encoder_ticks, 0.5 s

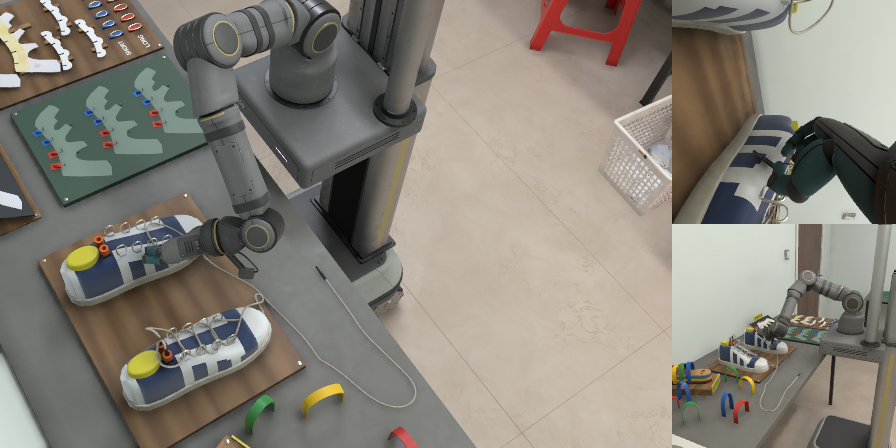R joints -8 62 48 101 66 -96 -82, 482 181 892, 22 -67 -71, 95 -1 31, 4, tips 14 27 91, 15 52 92, 5 36 62. Torso joints 576. Base. Camera 723 892 2103, -38 -41 -83, -82 57 9
1959,2757,2593,3200,2802,951,1117,4,14,27,91,15,52,92,5,36,62,576,0,0,2048

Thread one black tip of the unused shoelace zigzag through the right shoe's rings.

2017,2730,2600,3264,2769,1043,1098,4,15,27,90,16,52,92,5,36,62,576,0,0,2048
